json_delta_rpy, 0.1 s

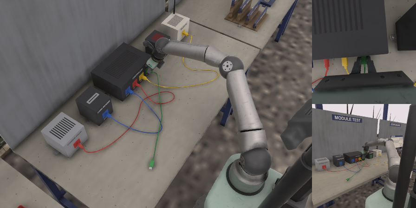R 721 -268 56, 35 0 -94, -1 -100 0, 17. Camera 73 654 1217, 34 -51 -79, -83 -56 1

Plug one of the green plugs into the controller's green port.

{"arm": {"position": {"x": 1.1, "y": 0.1, "z": 0.0}, "grip": 0.26}}
